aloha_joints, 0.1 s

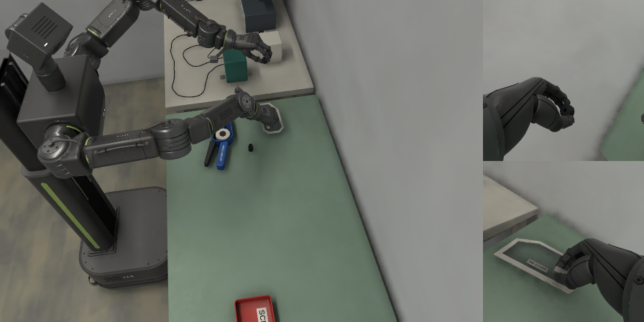R joints 96 6 -118 61 -104 39 -104, 682 35 29, 3 25 -97, 100 0 3, 7, tips 12 30 104, 20 50 105, 5 50 105, -8 36 47, -18 35 43. L joints 121 37 -122 96 27 -30 83, 686 113 251, 63 -10 -77, -69 38 -62, 18, tips 12 -24 104, 20 -54 105, 5 -54 105, -9 -36 47, -18 -35 43. Torso joints 608. Base. Camera 538 -912 1080, 2 60 -80, 99 -12 -6
[2.111, 0.651, -2.131, 1.675, 0.479, -0.519, 1.451, 0.22, 0.012, -0.024, 0.104, 0.020, -0.054, 0.105, 0.005, -0.054, 0.105, -0.009, -0.036, 0.047, -0.018, -0.035, 0.043, 1.683, 0.098, -2.062, 1.060, -1.821, 0.674, -1.820, 0.09, 0.012, 0.030, 0.104, 0.020, 0.050, 0.105, 0.005, 0.050, 0.105, -0.008, 0.036, 0.047, -0.018, 0.035, 0.043, 0.608, 0.000, 0.000, 0.000]

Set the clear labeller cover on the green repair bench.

[2.110, 0.651, -2.130, 1.675, 0.479, -0.518, 1.452, 0.03, 0.013, -0.035, 0.101, 0.019, -0.047, 0.103, 0.005, -0.049, 0.104, -0.009, -0.036, 0.047, -0.018, -0.035, 0.043, 1.663, 0.090, -2.072, 1.049, -1.845, 0.658, -1.800, 0.00, 0.014, 0.044, 0.099, 0.018, 0.042, 0.103, 0.004, 0.045, 0.102, -0.008, 0.036, 0.046, -0.018, 0.035, 0.043, 0.608, 0.000, 0.000, 0.000]
